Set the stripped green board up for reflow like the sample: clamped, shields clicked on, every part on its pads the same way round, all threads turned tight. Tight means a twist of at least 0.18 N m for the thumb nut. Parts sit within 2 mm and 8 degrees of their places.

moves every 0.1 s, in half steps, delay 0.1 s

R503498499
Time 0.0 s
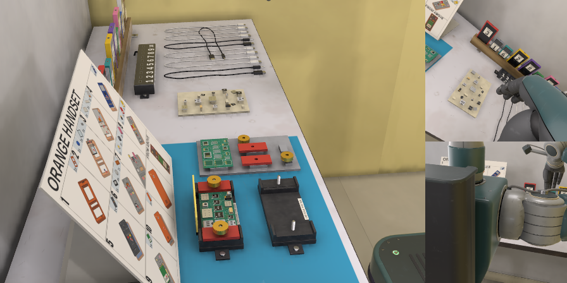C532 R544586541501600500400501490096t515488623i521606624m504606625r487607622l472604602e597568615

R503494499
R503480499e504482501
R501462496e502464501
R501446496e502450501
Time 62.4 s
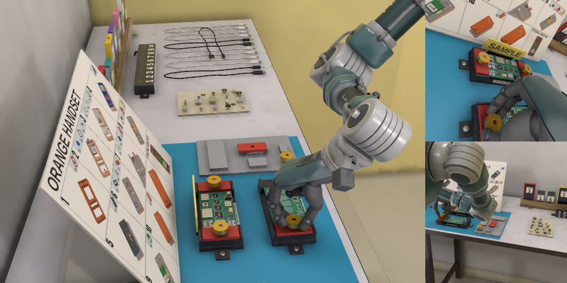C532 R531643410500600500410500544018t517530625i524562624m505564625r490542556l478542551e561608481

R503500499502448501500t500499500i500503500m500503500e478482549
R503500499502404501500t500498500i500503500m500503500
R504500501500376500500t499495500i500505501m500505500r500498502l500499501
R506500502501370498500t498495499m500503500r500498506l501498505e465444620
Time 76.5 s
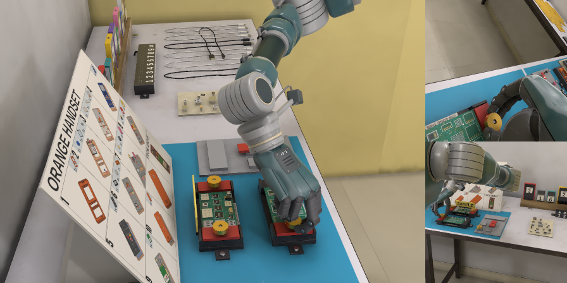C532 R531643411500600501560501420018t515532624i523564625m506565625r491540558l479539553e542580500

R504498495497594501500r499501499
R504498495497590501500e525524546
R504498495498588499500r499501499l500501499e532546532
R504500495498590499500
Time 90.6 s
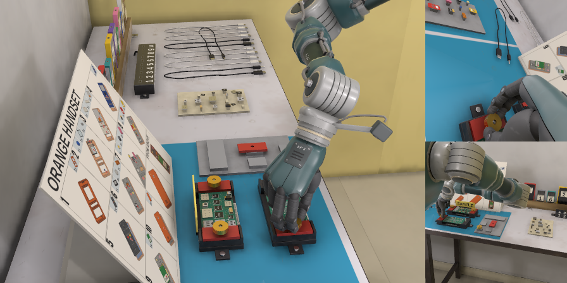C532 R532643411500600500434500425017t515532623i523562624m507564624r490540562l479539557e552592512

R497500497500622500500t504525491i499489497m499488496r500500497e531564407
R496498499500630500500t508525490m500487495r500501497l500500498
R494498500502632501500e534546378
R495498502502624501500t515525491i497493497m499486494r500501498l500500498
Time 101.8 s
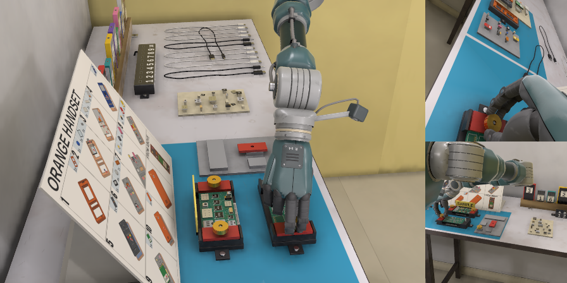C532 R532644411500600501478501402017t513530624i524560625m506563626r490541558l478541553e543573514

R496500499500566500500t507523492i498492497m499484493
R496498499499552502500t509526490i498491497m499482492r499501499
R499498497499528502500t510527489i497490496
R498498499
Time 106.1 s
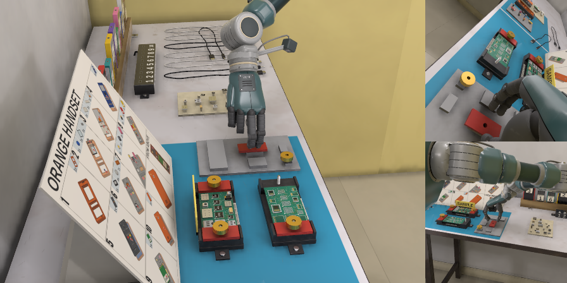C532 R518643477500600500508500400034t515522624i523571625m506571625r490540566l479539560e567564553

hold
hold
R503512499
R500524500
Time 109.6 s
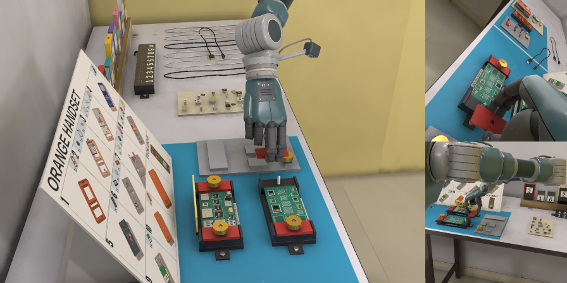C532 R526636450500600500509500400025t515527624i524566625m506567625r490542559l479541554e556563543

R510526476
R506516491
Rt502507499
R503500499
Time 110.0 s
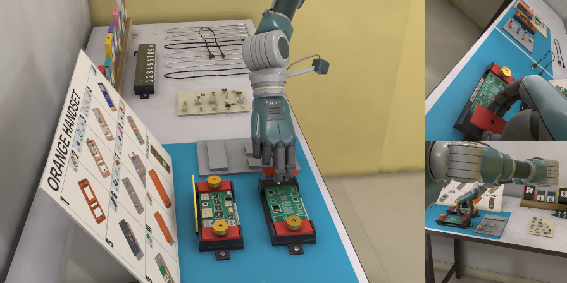C532 R528640443500600500509500400025t515527624i524566625m506567625r490542559l479541554e553566538

hold
hold
R502502501498502499500
R502504501497506497500
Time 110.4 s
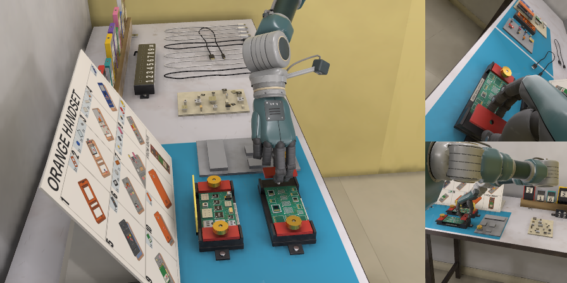C532 R528640443500600500509500400025t516527625i524566625m506567625r490542559l479541554e553566538

R502504501
hold
R503500499
hold
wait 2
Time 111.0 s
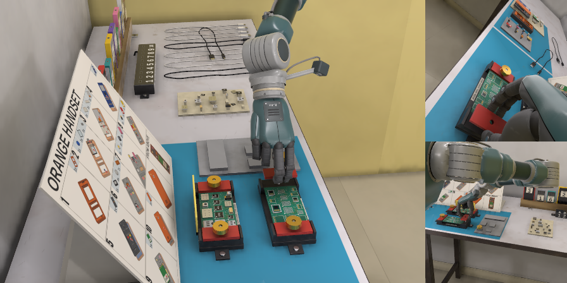C532 R528641443501600499506499400025t516527625i524566625m506567625r490542559l479541554e554567539

R503506499t500506498
R503516499
R503520499
R501520498
R501514498
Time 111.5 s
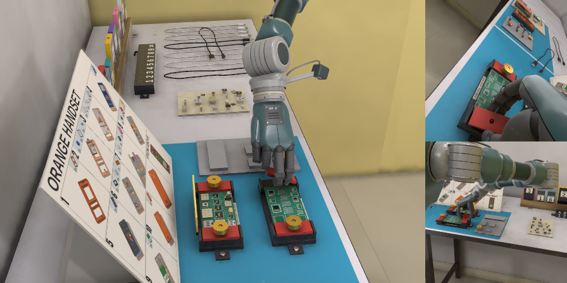C532 R529643443501600499506499400023t515528624i524566625m506565625r490542559l479541554e554568538

R503506497
Rt500503500i500499500
Rt500502500r500500501
Rl500500501
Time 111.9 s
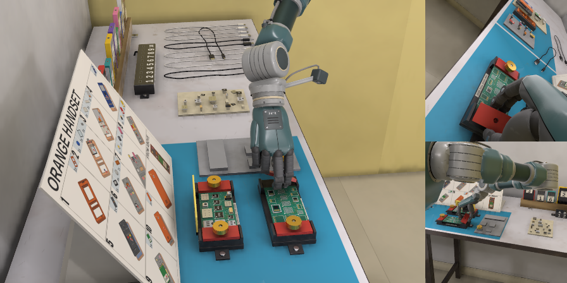C532 R528645443501600499506499400019t515529624i524563625m506564625r490542559l479541554e554569538

Rt500502500i500501500m500501500r500500502
Rt500499500i500503500m500503500l500500502
Rt500497500i500505500m500504500r500500503
Rt500496501i500505501m500504501r500501504l501498504
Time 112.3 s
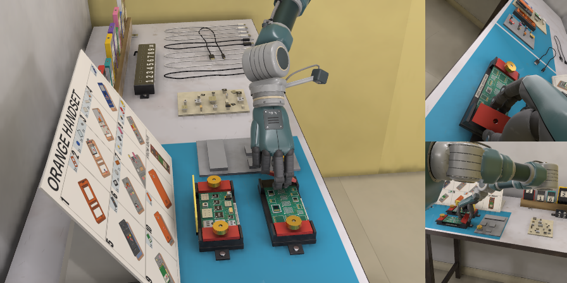C532 R529645443501600499506499400021t515528624i524564625m506565625r490541561l478540555e554569538

hold
Rt500498500r500500502
Rl500500501
Rr500499501
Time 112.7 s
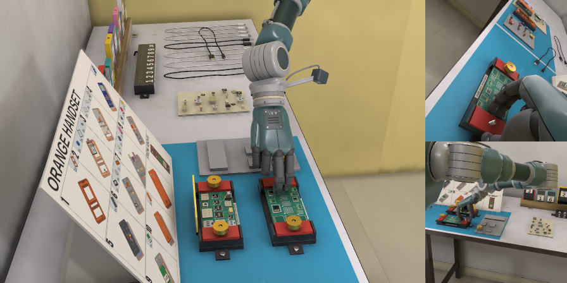C532 R529645443501600499506499400030t515524625i524569626m506569625r490542565l479539559e554569538

hold
Rr500499501
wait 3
Rt500497500i500503500m500503500
hold
Rm500503500
hold
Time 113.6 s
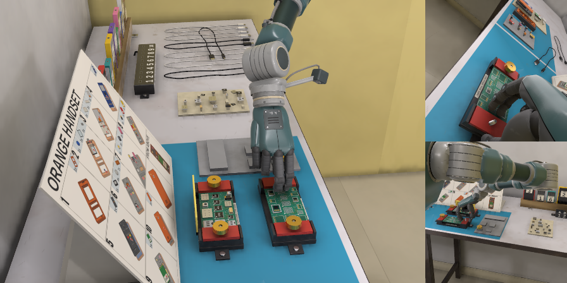C532 R529645443501600499506499400036t515521624i524572626m506572625r490541566l479539559e554569538

R502488501
R503468503e501480509
R510454523501502503500t500501500i500499500m500499500e512466529
R522458558502506501500
R531474585502510501500
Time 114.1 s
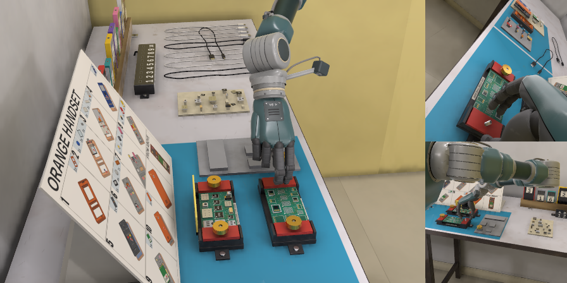C532 R529640445501600499506499400036t515521624i524572626m506572626r490541566l479539559e554565540

R532494597502512501500
R527514578502510501500
R518528546
R508528518
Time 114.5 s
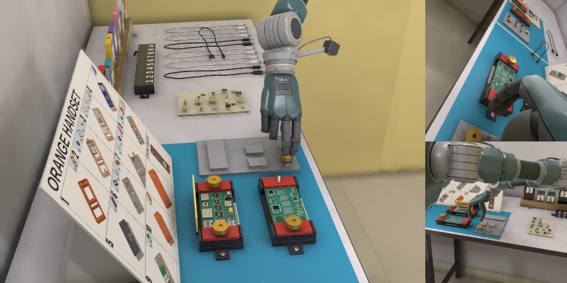C532 R534638463500600500498500400034t515522624i524571626m506571625r490541566l479539559e567562555

R503516503
hold
hold
hold
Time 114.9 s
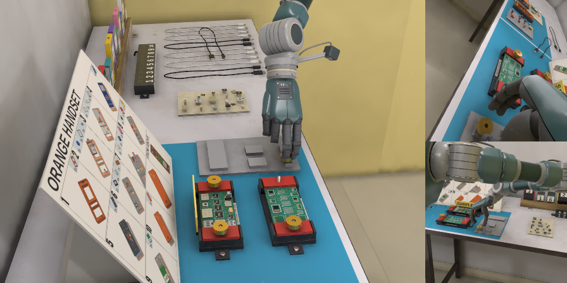C532 R535642465500600500498500400034t515522624i524571626m506571625r490541566l479539559e569563556

R503512499
R501524498
R503528499
R501522498
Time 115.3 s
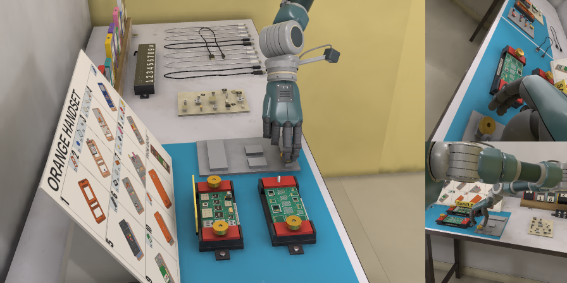C532 R535644465500600500498500400034t515522624i524571626m506571625r490541566l479539559e569564555

R503512499
hold
R503500499
Rt500503500i500495500m500497500
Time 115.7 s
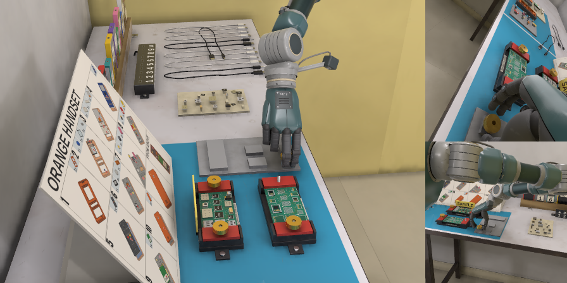C532 R535647465500600500498500400034t515522624i524571626m506571625r490541566l479539559e568565555

Rt500508500i500490500m500491500
Rt500512500m500488500
Rt500510500i500493500m500494500
Rt500500499i500497499m500499499
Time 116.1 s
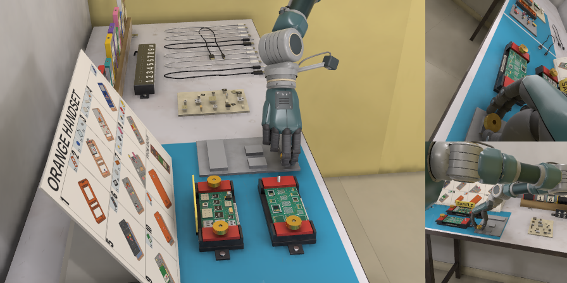C532 R535647465500600500498500400020t515529625i524563626m506563626r490541566l479539559e568565555

Rt501504498i499496498m500497498
Rt501508497i499494498m500495497r500500497l500501498
Rt501511497l501500497
Rt501508498i499497499m500497499r500500497l501501497
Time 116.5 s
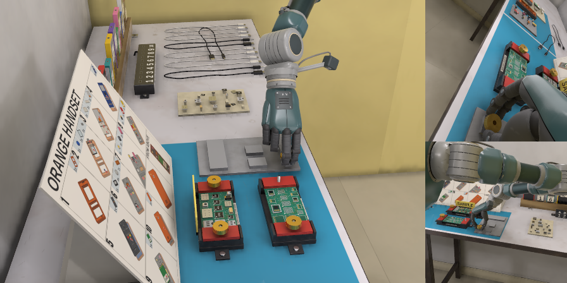C532 R535647465500600500498500400019t515528624i524561625m507563625r490541564l479539558e568565555

Rr500500497l501501498
R501498498l500500498
R501488498r500500497l500500498e500488504
R503478499
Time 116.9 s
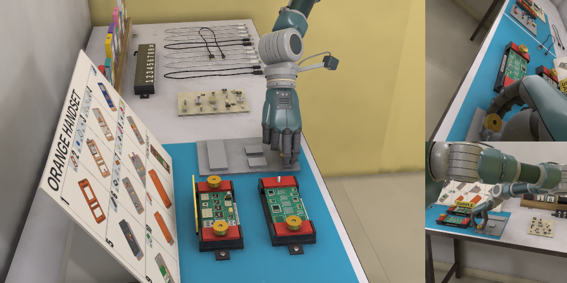C532 R535647465500600500498500400019t515529624i524562625m507563625r490541561l479540555e568565555

R503480499i500496499r500500497l500501498
hold
hold
R501498496r499501499l500501499
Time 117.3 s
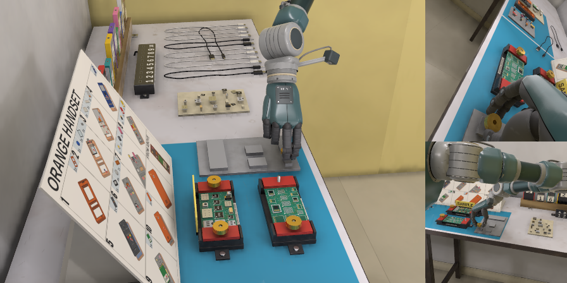C532 R535644465500600500498500400019t515529624i524561625m507563625r491541558l479540553e568563555

hold
hold
R503478499r500501499
R501456496499496502500
R496446488499472502500
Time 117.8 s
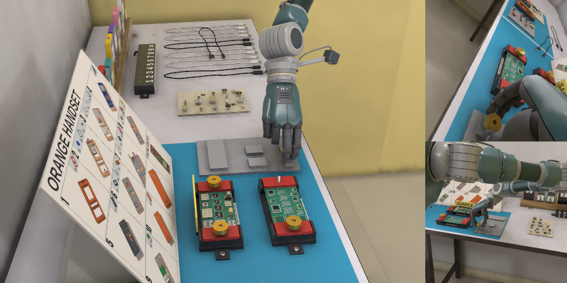C532 R535643465500600500498500400019t515529624i524561625m507563625r490542557l478541552e569563555

R494456476502442501500
R490472466503418499500
R490488461501408498500e425512423
R490498460500404500500t501509498i499495499m499495498r500501499l500500499e425514412
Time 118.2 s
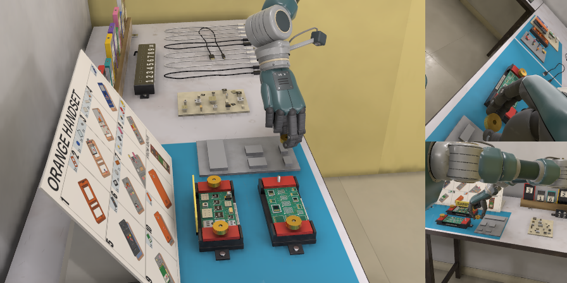C532 R534634462500600500532501405019t515529624i524561625m507563625r490542557l478541552e562562550

R490498460499402502500t502510498e427510402
R492498460502402501500m499494498e433510394
R491500462502402501500t502511497i499494498e439502389
R490500461502402501500t501511497m500494498e448500387
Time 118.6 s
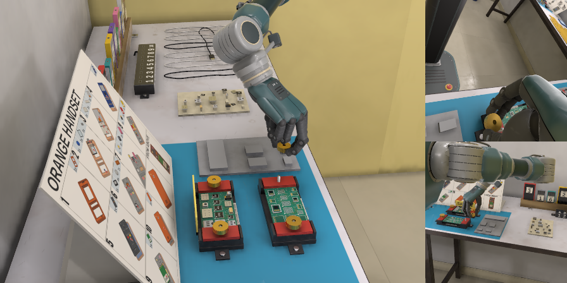C532 R531634454500600500584500446018t515529624i524561626m506563625r490543556l478541551e548564531

R489500463502402501500e458500389
R493504465502410501500e468496397
R493510469500422500500
R496520479500446500500
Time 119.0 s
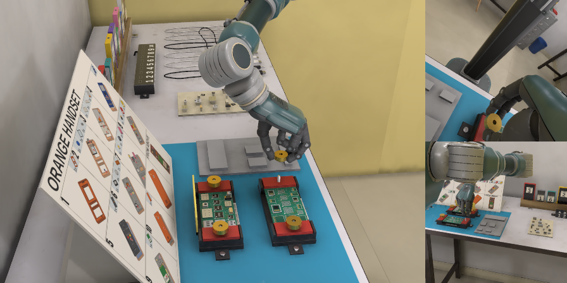C532 R529634447500600500600500509018t515529624i524561625m506563625r490543556l478541551e539564509

R498528488500468500500
R500522496501488503500
R501508498
hold
